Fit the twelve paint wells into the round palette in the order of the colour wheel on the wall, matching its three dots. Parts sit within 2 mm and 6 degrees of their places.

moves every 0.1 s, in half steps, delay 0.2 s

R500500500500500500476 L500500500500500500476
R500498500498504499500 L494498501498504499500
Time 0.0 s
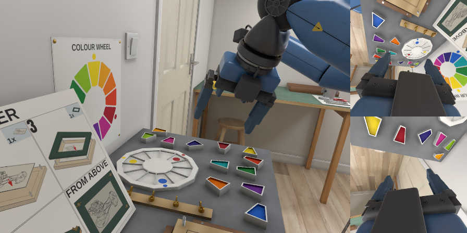C518 R555549470472592528406479475094e623516396 L527539366481590539402478502094e601514302

R500496497497510498500 L484494501496510499500
R498496496494518498500 L473490499492516501500
R496494495491526498500 L460488499487524500500
R498494493488532496500 L454486497484530501500
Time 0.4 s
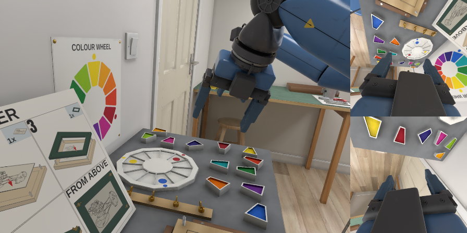C518 R555549469474593527404479481078e622516397 L525538366483591538403479507080e599513303

R498494493488534496500 L452482496484532501500
R496492492487534497500 L457482497483532502500
R497490490487534497500 L460482497482532504500
R499490492486534499500 L464482495482532504500
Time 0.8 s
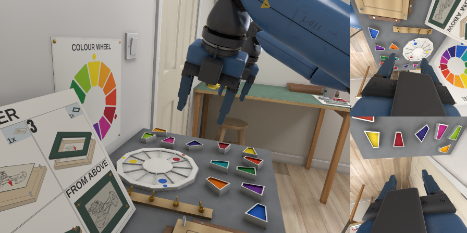C518 R554548468483595525402481506070e619516400 L515535365490595530407480531070e587509310

R499492492486534499500 L466480491484532505500
R498492493487536500500 L469482491485532506500
R499492492486536502500 L472482491484532508500
R499492492486534502500 L475482490485532509500
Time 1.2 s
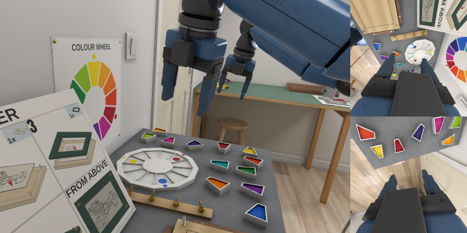C518 R553546466489598518407484534070e615516404 L507531364493598520419483556070e577503315

R499490492488534503500 L479482491485532509500
R499490492488534506500 L483482489485532509500
R498490493488534506500 L486482489486532512500
R498492493488534506500 L490482487487532513500
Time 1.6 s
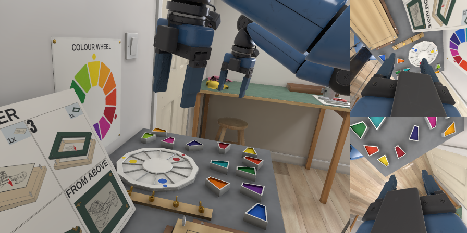C518 R553544464491599511420486559070e612516406 L501527362491599510436486576070e572499318

R497492490488532506500 L493482487489532511500
R497492490489532507500 L497482485489530511500
R499492492489534507500 L498484483489530514500
R499492492488534509500 L501484483491532515500
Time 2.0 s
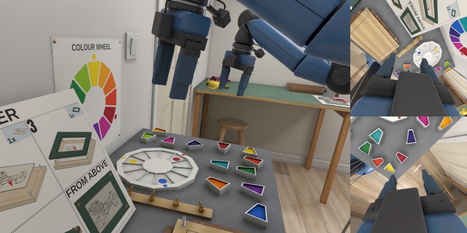C518 R552542462488599505439489578070e611515408 L499523359484599504458489590070e571498319

R498492493490534510500 L505482484491532515500
R499492492491534511500 L509482482493530515500
R499490492491532511500 L513482480493530515500
R497490490493532509500 L514482478495530516500
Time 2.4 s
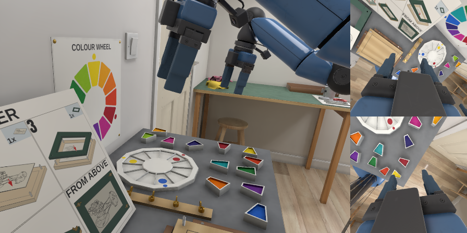C518 R552541461483599501459492591070e612515407 L499520356474597502479492598070e575501318

R496492492494534511500 L517482478495530516500
R498492493495534514500 L520484477497530518500
R499492492495532514500 L523484477498530516500
R499492492496532512500 L528482476498530516500
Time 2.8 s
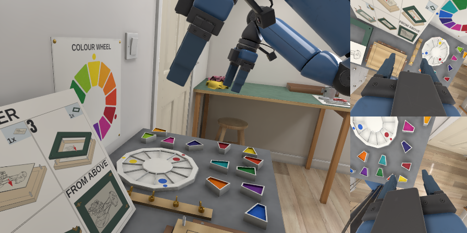C518 R551539459476597501484495599070e614516405 L502516351463593506503495600070e581505313

R497490490496532512500 L530482475499530517500
R497492490497530513500 L532484474501528516500
R498492493500528513500 L531486476502526514500
R499494494500524510500 L527488481503522512500
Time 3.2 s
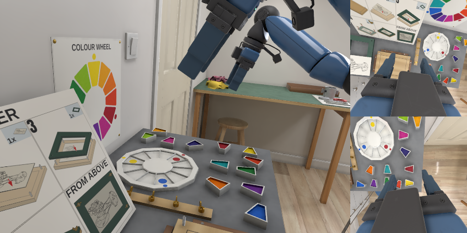C518 R551537457466594506513498599070e618516401 L509512345453587516530499596070e590510307

R498496496499518507500 L521492486501514508500
L511496493502508504500
R499502502 L503502500
R499504502500502500500 L500504500
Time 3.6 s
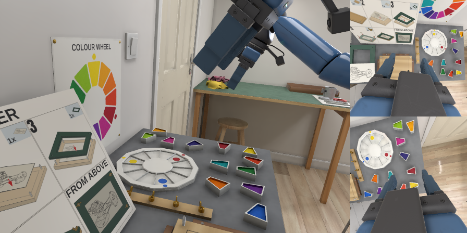C518 R550536456461591512529500596070e622516396 L515510342449583524543500590070e598513301

R500502500
L500500500
hold
hold
hold
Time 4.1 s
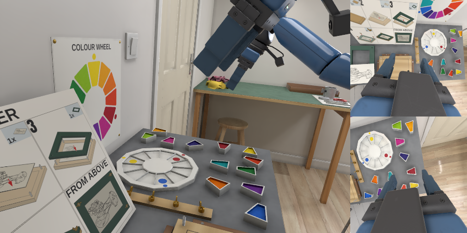C518 R550536456461591512530500596070e623516396 L515510342449582525544500590070e599514300

hold
R500506500e500506500 L500506500e499506502
R500516500e500518500 L500516500e500518500
R500528500e500528500 L500528500e499528502
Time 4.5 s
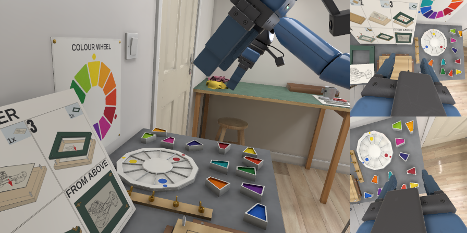C518 R550536456461591512529500596070e623516396 L515510342449582525544500590070e599514300

R500536500e500536500 L500536500e500536500
R500546500e501540498 L500546500e504542498
R500552500e502542497 L500552500e507544498
R500548500e502542497 L501548498e504542498
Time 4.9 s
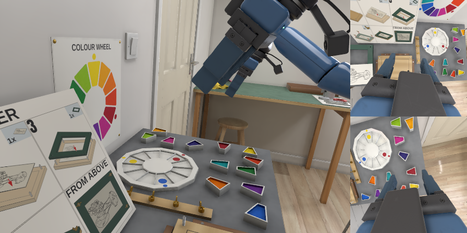C518 R550543456461591512529500596070e623522396 L515517342449582525544500590070e599519300

R500542500e501540498 L501542498e500540500
R501536498e500540500 L500536500e499540502
R503538500e500540500 L500538500e499540502
R500540500e500540500 L500540500e499540502
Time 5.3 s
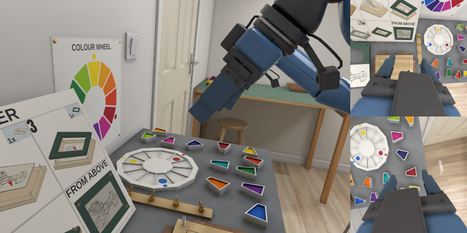C518 R550554456461591512529500596070e623531395 L515528341449582525544500590070e601529300

R500540500e499540502 L500538500e499540502
R500540500e499540502 L502538501e499540502
R500540500e500540500 L502540501e500540500
R500540500e500540500 L500542500e500540500
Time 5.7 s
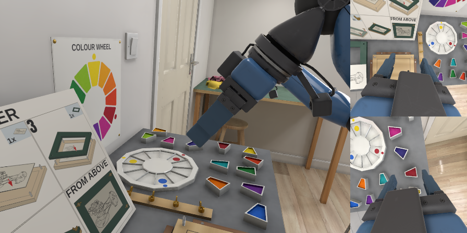C518 R550563456461591512529500596070e623540395 L515537341449582525544500590070e600538300

R500540500e500540500 L500540500e500540500
R500538500e500540500 L500538500e499540502
R500538500e500540500 L500538500e499540502
R500538500e500540500 L500538500e499540502
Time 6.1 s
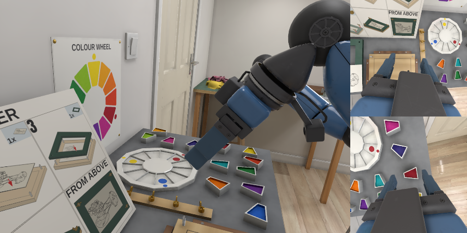C518 R550572456461591512529500596070e623549395 L515546342449582525544500590070e600547300

R500538500e500540500 L500538500e499540502
R500538500e500540500 L500538500e500540500
R500536500e499540502 L501536498e497540500
R502526501e496540505 L501528498e492538504
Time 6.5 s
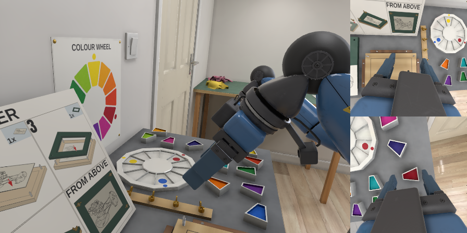C518 R550581456461591512529500596070e623558395 L515554342449582525544500590070e600556300

R502514501e498526503 L500514500e492524504
R500504500
hold
hold
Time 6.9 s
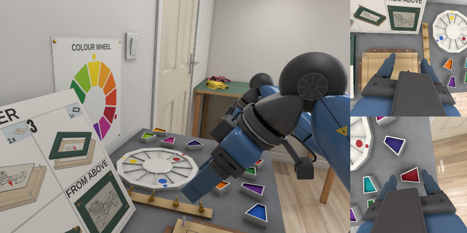C518 R550585456461591512529500596070e623566396 L515559342449582525544500590070e599563300

hold
hold
R500516500
R502530501500498500500
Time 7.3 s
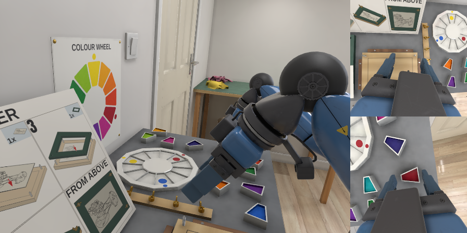C518 R550585456461591512529500596070e623565396 L515559342449582525544500590070e599563300

R502530501
R502524501
R500518500
R500512500
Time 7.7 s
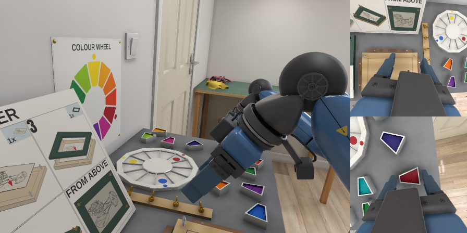C518 R550591456461591512529500596070e624565395 L515559342449582525544500590070e599563300

hold
hold
R500500500500500500474
hold
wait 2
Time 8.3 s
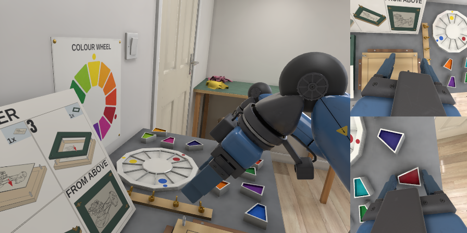C518 R550593456461591512529500596070e625565394 L515559342449582525544500590070e599563300

hold
hold
hold
hold
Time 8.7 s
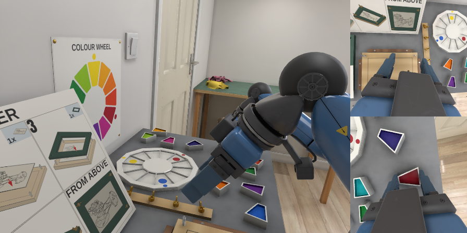C518 R550593456461591512529500596055e625565394 L515559342449582525544500590070e599563300

R500486500
R498470499500502500500
R485458491500506500500
R469456481500510500500
R447460467500516500500
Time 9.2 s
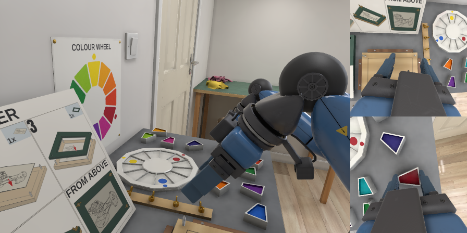C518 R550590456461591512529500596055e624565395 L515559342449582525544500590070e599563300

R429470458500522500500
R420484450500526500500
R414494448499528502500
R412498447499530502500
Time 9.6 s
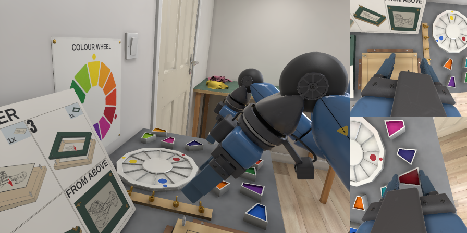C518 R537581448464591518543499590055e619565400 L515559342449582525544500590070e599563300

R415500447499528502500
R420504450500526500500
R429506455500524500500
R447512467499518502500
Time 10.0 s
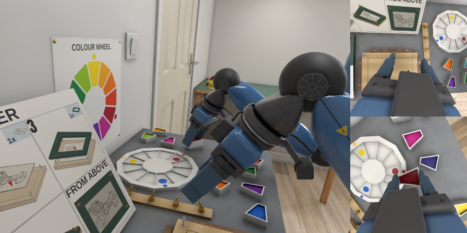C518 R518581437468591526562499578055e607564403 L515559342449582525544500590070e599563300

R466516479499512502500
R483512489
R495506496
hold
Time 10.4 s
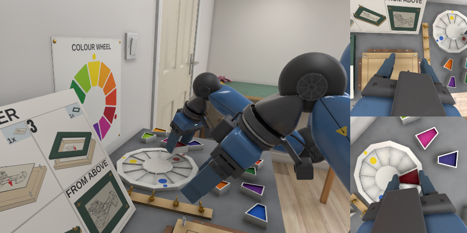C518 R507584430472591529571500570055e597562403 L515559341449582525544500590070e599563300

hold
hold
R502512501
R502524501500502500500
R502524501
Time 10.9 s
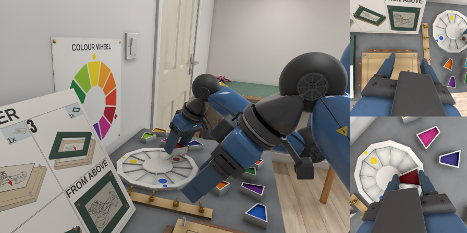C518 R507585430472591529571500570055e597562402 L515559342449582525544500590070e599563300

R503520500
R500516500
R500512500
R500506500
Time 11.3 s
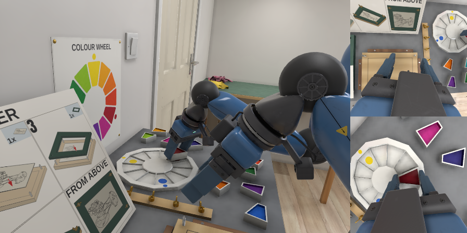C518 R507589430472591529572500569055e598563402 L515559342449582525544500590070e599563300

R500502500
hold
hold
R500502500500500500515
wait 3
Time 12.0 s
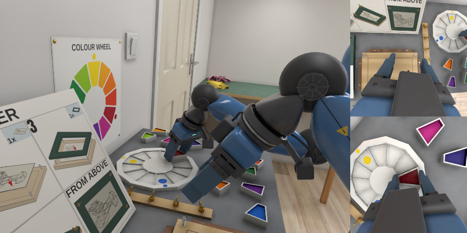C518 R507591430472591529572500570055e599563402 L515559341449582525544500590070e599563300

hold
hold
R500492500 L502502504500504500500
R500476500 L510506510500510500500
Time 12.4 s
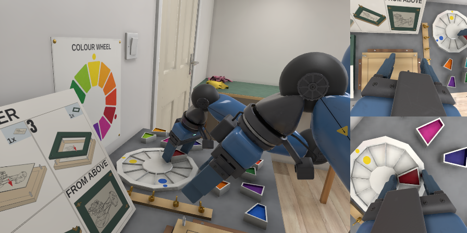C518 R507591430472591529572500570070e599563402 L515559342449582525544500590070e599563300

R495460506500498500500 L518510519499516502500
R485452519498494499500 L526512528499526502500
R475460536497488498500 L530516536500532500500
R461478553497482498500 L533518539502534501500
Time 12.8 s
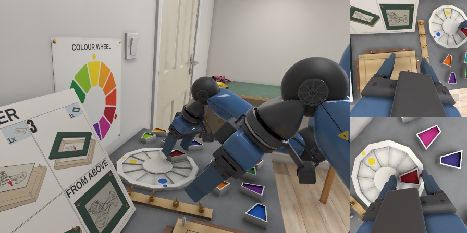C518 R506585431471591529571500571070e597563402 L518561345451582529552500585070e601563300

R451492566496480495500 L535520540502536501500
R447498572496478495500 L535518543502536501500
R447498572496476495500 L534520541502536501500
R448498574498476496500 L535520540501536498500
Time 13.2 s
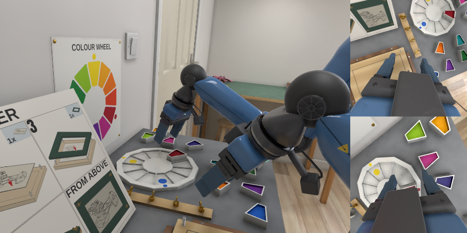C518 R499581442471593523562500578070e587559408 L524565352459582540570500571070e605564298

R449502572498478496500 L537518541501536498500
R453510564498480496500 L535518540502536501500
R458514554497482498500 L536520538502536501500
R472516539498488499500 L536518538503536500500
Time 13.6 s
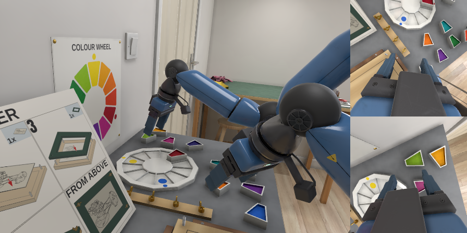C518 R486582460471595515546500589070e574551419 L533569362473581552589500546070e607564298

R486514522500494500500 L535518540503536500500
R495510506 L535518540502536501500
L535518540500536500500
L535518540501536498500
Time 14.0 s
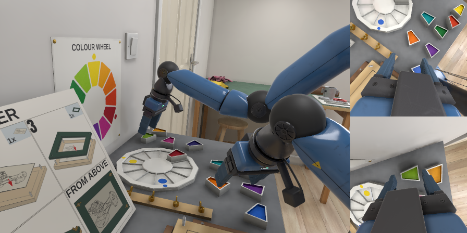C518 R481585467472595511539501592070e568544425 L541574371488580558598500520070e607564298

L535518540503536500500
L535520540503536500500
R500500500 L535518540501536498500
L535516540500536500500
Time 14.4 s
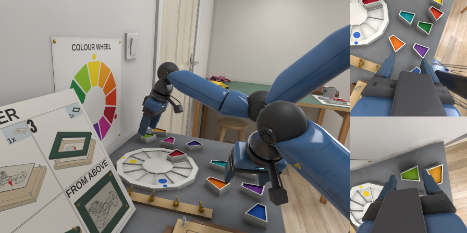C518 R481586467471595512539500592070e568544425 L548578380505580560600500492070e605564301

L535512537500534500500
L531508534501532498500
L527510531503526500500
L518516519502518501500
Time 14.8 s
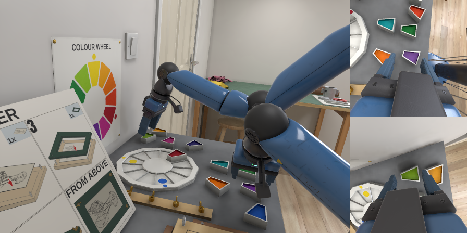C518 R481586467471595512539500592070e568544425 L556582389521580557594500466070e601563306

L511514511500512500500
L505508504
L500504500
hold
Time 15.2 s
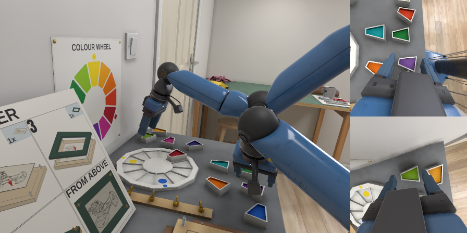C518 R481586467471595512539500592070e568544425 L560584393528579554589500454070e599562309

hold
hold
L500514500500498500500
L500528500501498498500
L502528501
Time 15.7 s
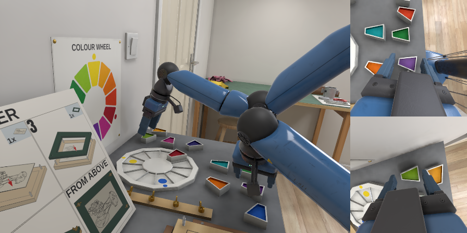C518 R481586467471595512539500592070e568544425 L559585393528579554589500454070e599562309

L500524500
L500518500
L500510500
L500504500
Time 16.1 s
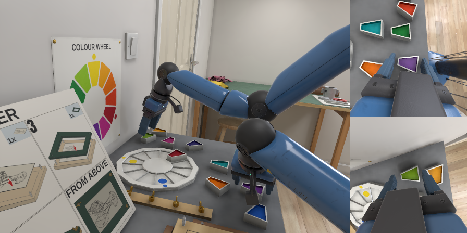C518 R481586467471595512539500592070e568544425 L559591393528579555589499455070e600562308

hold
hold
L500500500500500500474
hold
hold
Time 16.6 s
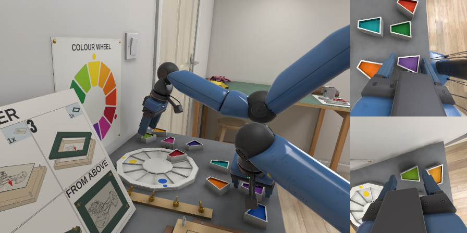C518 R481586467471595512539500592070e568544425 L559592393528579555589499455070e600562308

hold
hold
hold
hold
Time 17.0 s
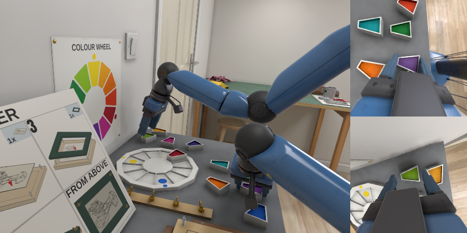C518 R481586467471595512539500592070e568544425 L559592393528579555589499455055e600562308

hold
L500486500
L497470500
L485458506500498500500
L468454516500496500500
L442462526500494500500
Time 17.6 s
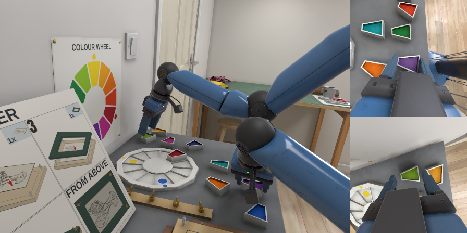C518 R481586467471595512539500592070e568544425 L559588393528579555589499455055e600562308

L423476534500492500500
L412488538500490500500
L408496540499488502500
L408498540500488503500
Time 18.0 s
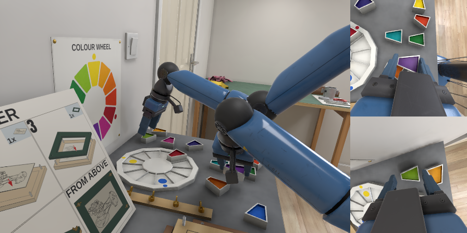C518 R481586467471595512539500592070e568544425 L545581399525579556592499460055e590558315

L408498540502488501500
L411500537500488500500
L421502533499490502500
L442508526500492503500
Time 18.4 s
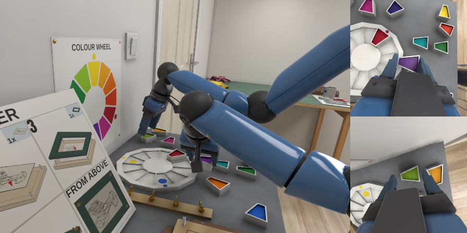C518 R481586467471595512539500592070e568544425 L525581408521579558595499468055e576548324

L462514516
L479512507
L493506502500498500500
hold
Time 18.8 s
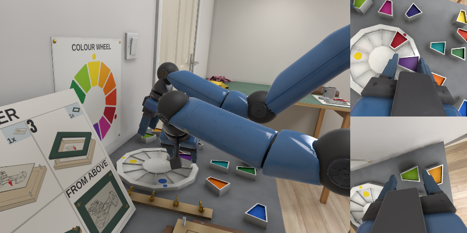C518 R480586467471595512539500592070e568544425 L513583413518579559596500472055e567539330

hold
hold
R500514500501498498500 L503512500
R501526498 L503524500
R501528498 L500526500
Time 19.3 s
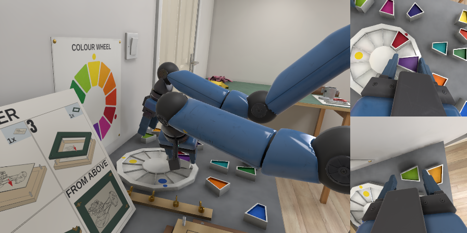C518 R481586467471595512539500592070e568544425 L513584414517579559596499473055e566538331

R500524500 L500520500
R500516500 L500516500
R500508500 L501514498
R500504500
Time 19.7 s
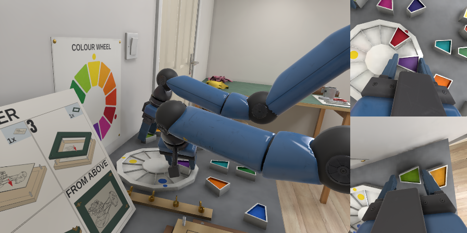C518 R480592467472595512538500593070e568545425 L513589414517579559596499472055e566538331

hold
hold
R500498500500500500474 L500502500500500500515
hold
R500500500
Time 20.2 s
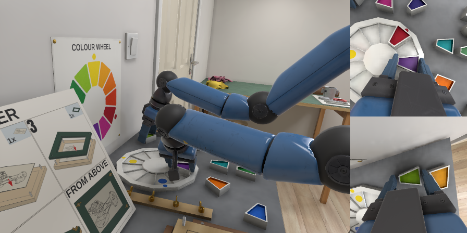C518 R481593467472595512538500593070e568545425 L513591414517579559596499473055e566538331

hold
hold
hold
hold
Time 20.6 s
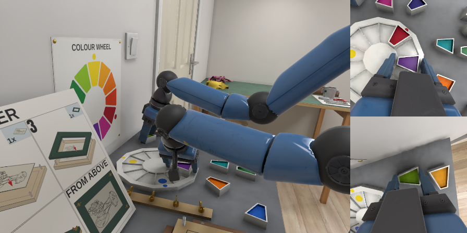C518 R481593467472595512538500593055e568545425 L513591413517579559596500473070e566538331

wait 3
R500486500 L502484501
R500472500 L503466500
R499458494500494500500 L511458493500506500500
R500452487500486500500 L523460483500512500500
